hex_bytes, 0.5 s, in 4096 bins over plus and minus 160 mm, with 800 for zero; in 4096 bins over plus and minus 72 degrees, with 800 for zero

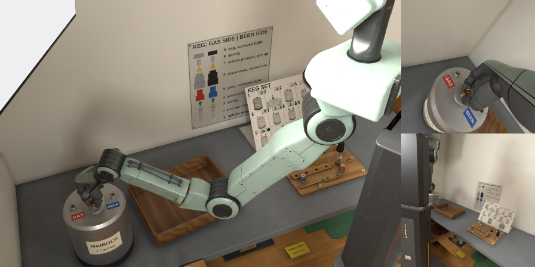R -385 1082 962, 0 100 -1, -76 1 65, 12, tips 18 39 148, 31 71 150, 7 69 149, -14 50 70. Base. Camera 2115, -2 64 77, 100 3 0

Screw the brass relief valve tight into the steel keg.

7FF8087F67FF7F8C80FFF80C8067F87FD7F07F88008008007FF81D7ED800800800
